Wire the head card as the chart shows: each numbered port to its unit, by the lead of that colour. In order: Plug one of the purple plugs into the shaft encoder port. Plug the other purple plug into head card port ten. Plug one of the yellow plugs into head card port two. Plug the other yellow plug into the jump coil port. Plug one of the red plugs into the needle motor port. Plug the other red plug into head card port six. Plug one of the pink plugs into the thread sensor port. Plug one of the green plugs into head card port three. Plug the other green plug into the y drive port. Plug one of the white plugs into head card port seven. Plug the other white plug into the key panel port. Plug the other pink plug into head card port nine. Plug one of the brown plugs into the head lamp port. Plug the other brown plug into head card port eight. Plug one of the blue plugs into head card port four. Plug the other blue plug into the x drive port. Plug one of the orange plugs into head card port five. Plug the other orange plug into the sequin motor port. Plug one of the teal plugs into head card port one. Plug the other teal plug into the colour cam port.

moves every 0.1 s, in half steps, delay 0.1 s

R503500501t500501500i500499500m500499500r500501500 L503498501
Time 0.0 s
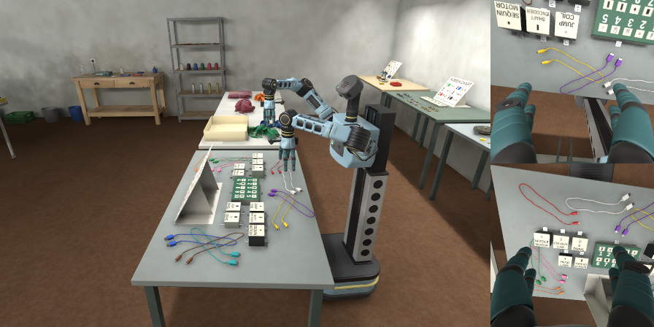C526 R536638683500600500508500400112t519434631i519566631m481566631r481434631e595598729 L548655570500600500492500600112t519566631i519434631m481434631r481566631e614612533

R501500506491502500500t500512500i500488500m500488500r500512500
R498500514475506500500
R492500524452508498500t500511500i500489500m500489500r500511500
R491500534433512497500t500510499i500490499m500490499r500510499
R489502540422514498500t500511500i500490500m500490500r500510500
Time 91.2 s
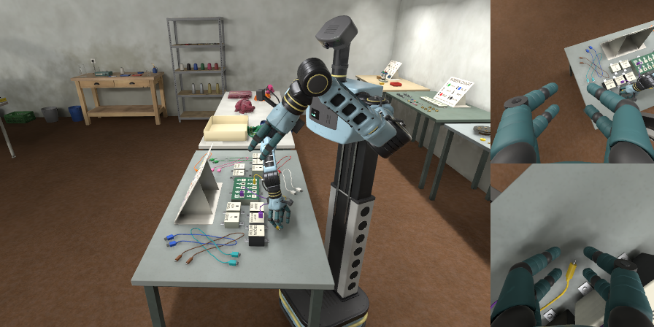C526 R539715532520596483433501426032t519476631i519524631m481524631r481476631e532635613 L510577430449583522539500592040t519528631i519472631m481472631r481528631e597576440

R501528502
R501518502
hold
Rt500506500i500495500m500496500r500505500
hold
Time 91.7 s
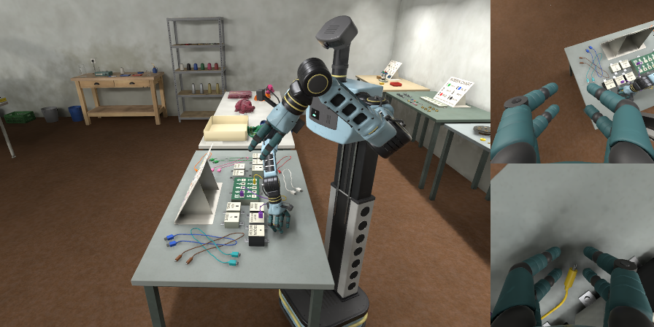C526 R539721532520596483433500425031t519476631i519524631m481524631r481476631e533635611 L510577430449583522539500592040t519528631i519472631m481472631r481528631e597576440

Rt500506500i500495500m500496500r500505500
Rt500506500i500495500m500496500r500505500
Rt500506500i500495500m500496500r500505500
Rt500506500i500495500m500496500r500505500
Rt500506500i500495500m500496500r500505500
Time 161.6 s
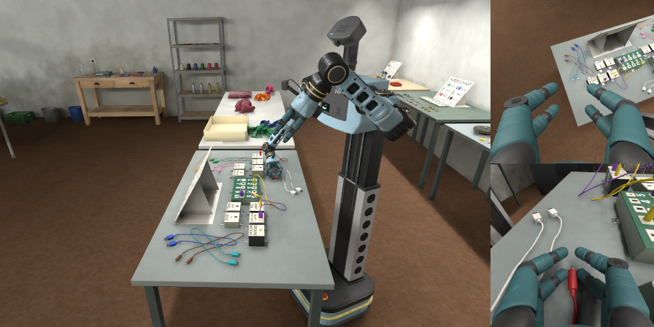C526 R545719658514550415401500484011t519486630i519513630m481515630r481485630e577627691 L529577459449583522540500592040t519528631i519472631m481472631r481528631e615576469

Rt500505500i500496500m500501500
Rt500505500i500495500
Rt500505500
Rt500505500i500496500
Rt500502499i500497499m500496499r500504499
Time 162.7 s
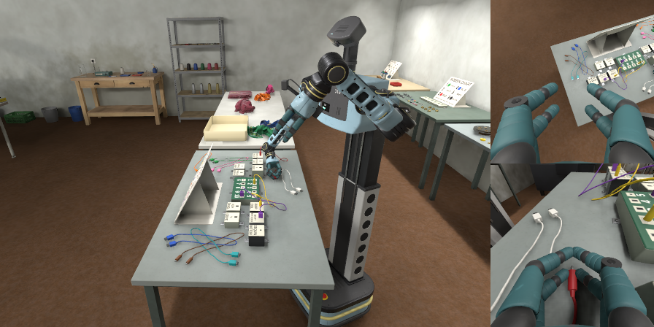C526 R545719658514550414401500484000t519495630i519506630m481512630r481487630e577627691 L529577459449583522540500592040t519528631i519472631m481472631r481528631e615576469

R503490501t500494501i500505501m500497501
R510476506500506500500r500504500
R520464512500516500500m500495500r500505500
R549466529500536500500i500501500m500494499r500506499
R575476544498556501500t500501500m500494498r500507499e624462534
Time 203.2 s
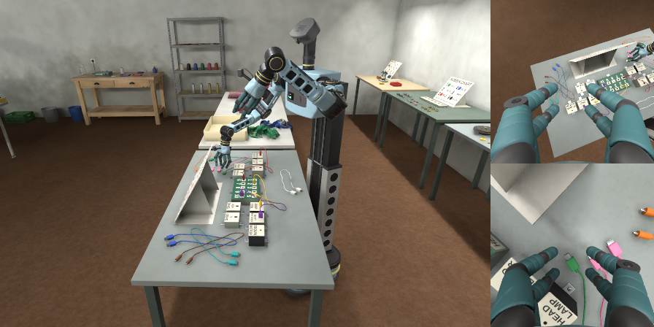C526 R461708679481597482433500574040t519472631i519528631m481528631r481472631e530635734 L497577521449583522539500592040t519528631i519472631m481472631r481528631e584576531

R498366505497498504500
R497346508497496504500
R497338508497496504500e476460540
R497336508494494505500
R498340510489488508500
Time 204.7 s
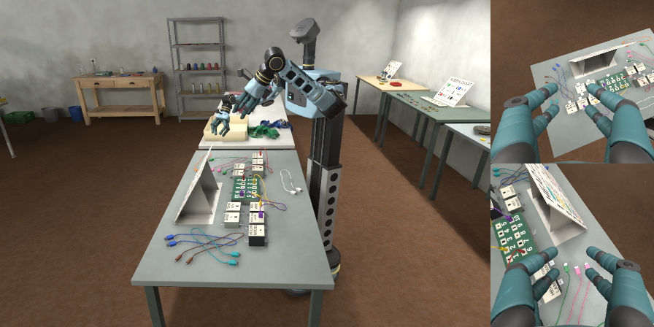C526 R458655684469580449415500552040t519472631i519528631m481528631r481472631e537620757 L497577521449583522539500592040t519528631i519472631m481472631r481528631e584576531

hold
hold
L503500501
R501508502e497508499 L503508501e498508501
R501522502e497524499 L503524501e498524501
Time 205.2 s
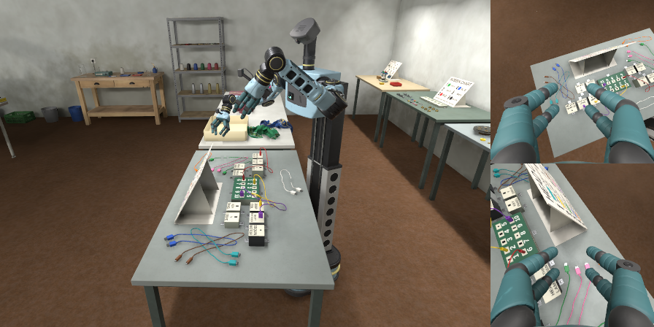C526 R458655684468580449415500552040t519472631i519528631m481528631r481472631e538621757 L497577521449583522539500592040t519528631i519472631m481472631r481528631e584576531

R503542501e497542499 L503542501e498542501
R503558501e499556498 L503558501e500556500
R503568501e501562497 L501566502e502562499
R501566502e501560497 L501564502e500562500
R503560501e499556498 L504558503e500558500
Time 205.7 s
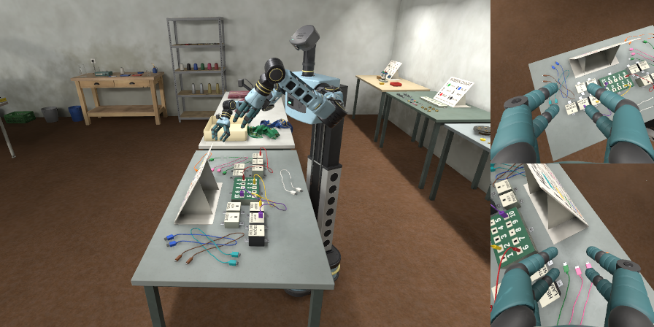C526 R458666684468580449415500552040t519472631i519528631m481528631r481472631e538628757 L497587521449583522539500592040t519528631i519472631m481472631r481528631e585584531

R503554501e497554499 L504554503e498556501
R503552501e497556499 L504554503e498554501
R503544501e496554500 L503546501e492552502
R501530502e496542500 L501530502e490538503
L501514502
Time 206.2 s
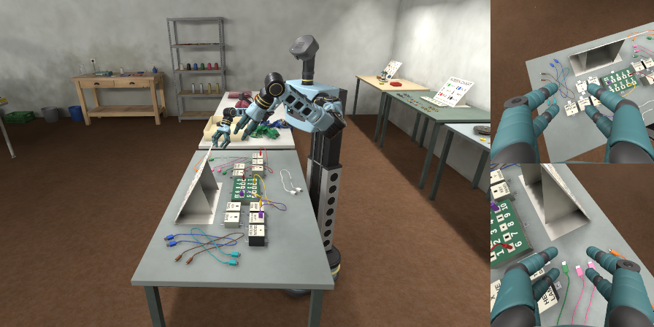C526 R458677684468580449415500552040t519472631i519528631m481528631r481472631e538640757 L497599521449583522539500592040t519528631i519472631m481472631r481528631e585595531

hold
hold
R504500503498498501500
R501500511488492506500
R497500520473486514500
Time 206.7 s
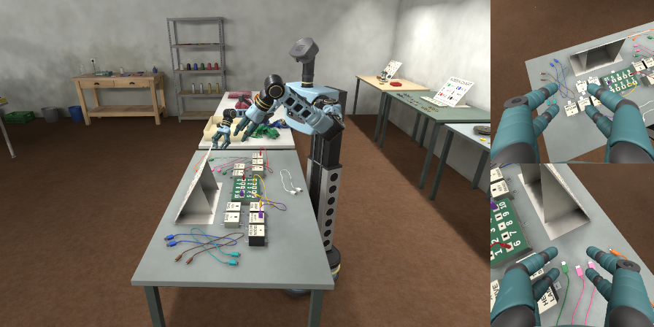C526 R458678685468580448415500552040t519472631i519528631m481528631r481472631e538643757 L497600521449583522539500592040t519528631i519472631m481472631r481528631e584598531

R494502528457476520500
R494508532444468527500t500504500i500496500m500496500r500504500
R493540535440466527500t500507499i500489497m500489498r500512497
R493576533441470524500t500503500i500497500m500496500r500503500
R492616524453478518500t500508498i500486496m500487497r500514496
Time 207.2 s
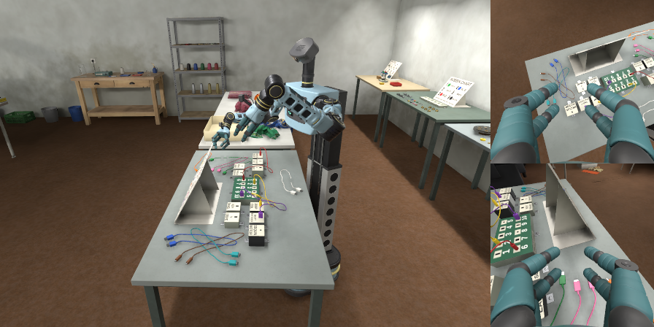C526 R457680690472554421406501534030t519477630i519523630m481523630r481478630e546648755 L498600521449583522539500592040t519528631i519472631m481472631r481528631e584598531

R492638515466486513500t500499501i500503501m500502501r500497501
R496634509482492509500i500503501m500503501
R499612507491496505500
R503572505496498502500
R502536504
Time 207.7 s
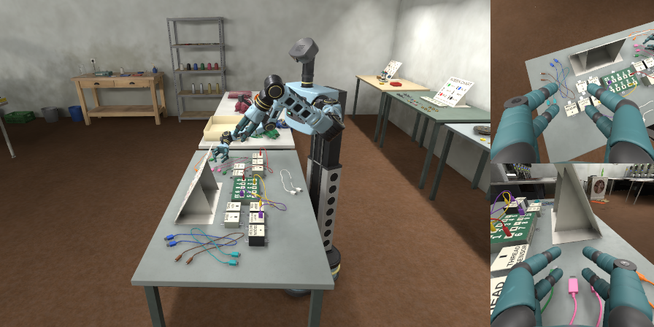C526 R455705692476534409403500525030t519477631i519523631m481523631r481477631e541658740 L497600521449583522539500592040t519528631i519472631m481472631r481528631e584598531

hold
hold
hold
hold
R501528502503498501500
R500552504503496501500
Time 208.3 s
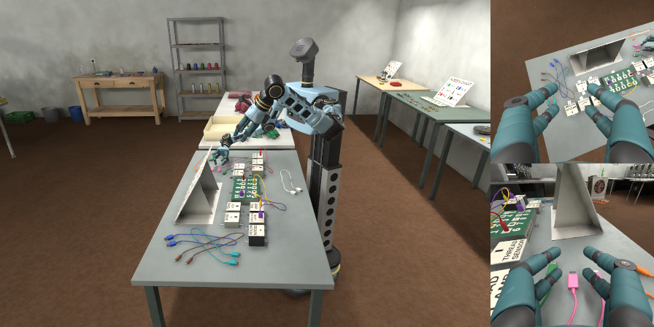C526 R455708693476534409403500525031t519476631i519524631m481524631r481476631e539659738 L497600521449583522539500592040t519528631i519472631m481472631r481528631e584598531

R501562502
R501552502
R501536502
R503522501
R503510501
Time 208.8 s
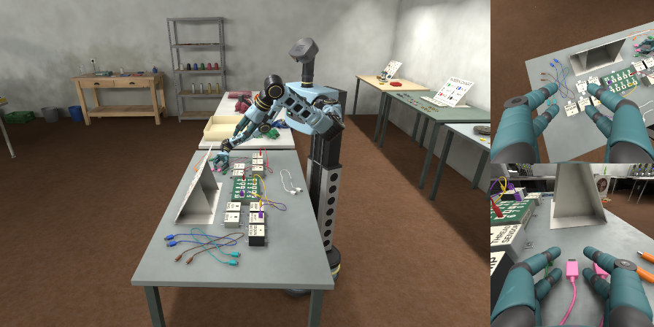C526 R455718693478534409403500524031t519476631i519524631m481524631r481476631e532658733 L497600521449583522539500592040t519528631i519472631m481472631r481528631e584598531

R503504501
hold
hold
hold
Rt500505500i500495500m500495500r500505500
hold
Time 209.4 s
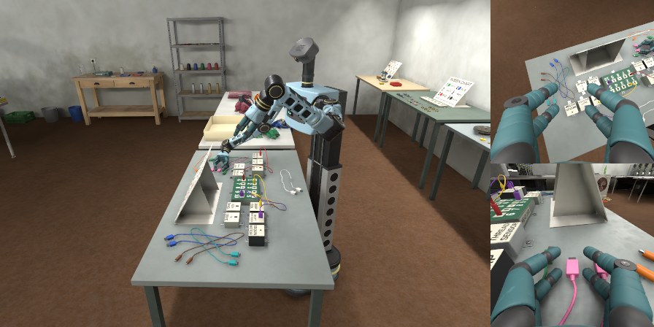C526 R455719693478535409403500524031t519476631i519524631m481524631r481476631e531658732 L497600521449583522539500592040t519528631i519472631m481472631r481528631e584598531

Rt500506500i500495500m500495500
Rt500506500i500495500m500494500r500506500
Rt500506500i500495500m500494500r500506500
Rt500506500i500495500m500494500r500506500
Rt500506500i500495500m500494500r500507500
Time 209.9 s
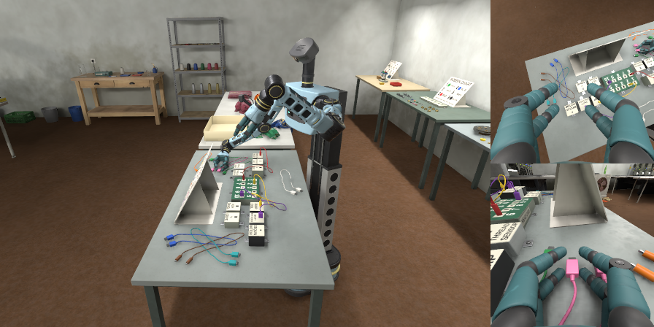C526 R455719693478535409403500524014t519486631i519516631m481517632r481481632e531658732 L497600521449583522539500592040t519528631i519472631m481472631r481528631e584598531

Rt500506500i500495500m500496500r500507499
Rt500506500i500495500m500499499r500502499
Rt500506500i500495500
Ri500495500
Ri500495500
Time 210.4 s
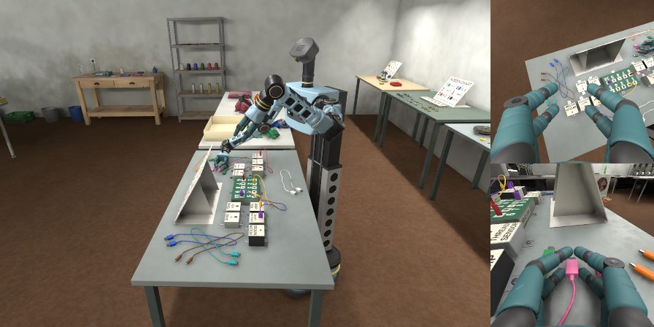C526 R455719693478535409403500524000t519494631i519509631m481516632r481482632e531658732 L497600521449583522539500592040t519528631i519472631m481472631r481528631e584598531

Rt500495500i500501500m500493500r500509499
Rm500492499r500510499
Rm500491499r500511498
Rm500490498r500512497
R500498500r500513497
R500494500m500489497r500514497
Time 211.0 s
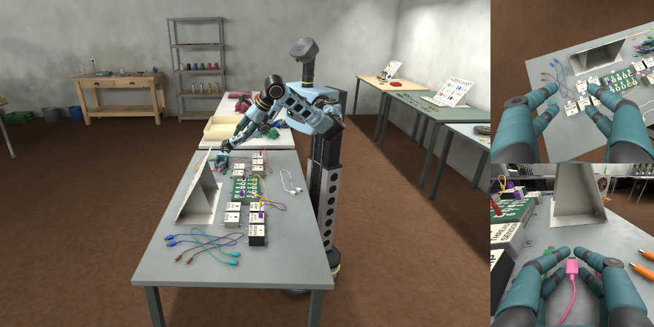C526 R455719693478535409403500524004t519490632i519510631m481515633r481484633e531658732 L497600521449583522539500592040t519528631i519472631m481472631r481528631e584598531

R502482499m500488497r500515496
R503468501m500487496r500515495
R503454501m500485495r500515494
R503440501m500484494r500516493
R503444501m500483493
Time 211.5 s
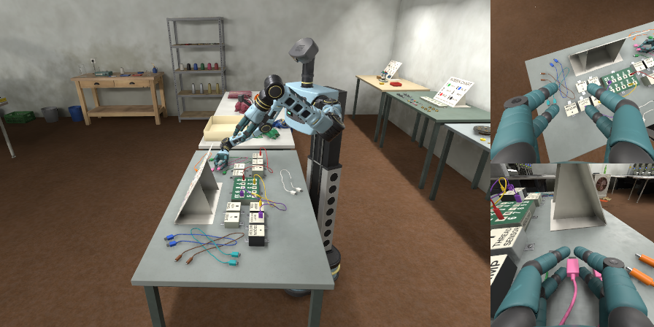C526 R455715693478535409403500524004t519490632i519510631m481516634r481485634e534659734 L497600521449583522539500592040t519528631i519472631m481472631r481528631e584598531

R503462501m500482492r500517492
R502484499498498501500m500481492r500518492
Rm500481491r500519491
R500498500m500480491r500520491
Rm500479490r500520490
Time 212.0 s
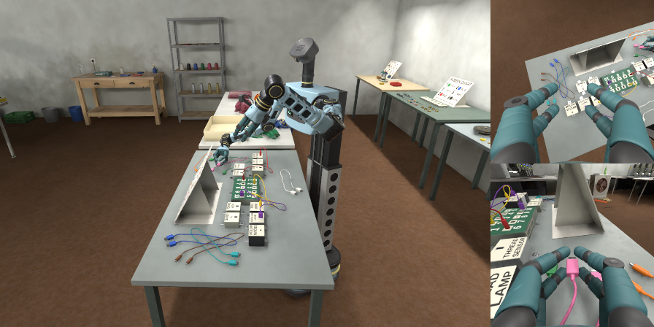C526 R455708693478535409403500523004t519490632i519510631m481516633r481485633e537658737 L497600521449583522539500592040t519528631i519472631m481472631r481528631e584598531

Rm500478490r500521490
Rm500477489r500522489
hold
Rm500476488r500523488
Rr500524488e498494513
Rm500475487r500525487e495488521
R504496500504498503500m500474487r500526487
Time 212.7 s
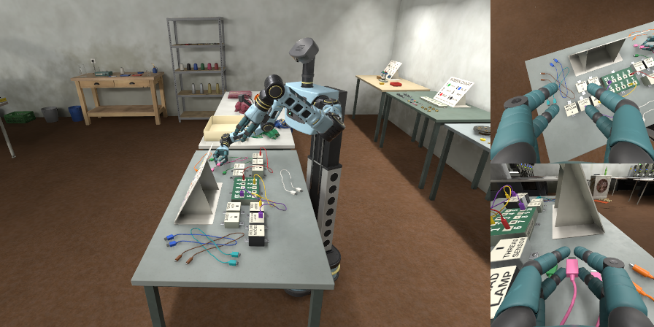C526 R455708693478535409403500523004t519490632i519510631m481515632r481485632e537658738 L497600521449583522539500592040t519528631i519472631m481472631r481528631e584598531

R508490498509492509500m500474486e498484526
R512484496521482518500m500473486r500527486
R517476493531470529500m500472485r500528485
R520472492542462537500r500529485
R521468489545458542500m500471485
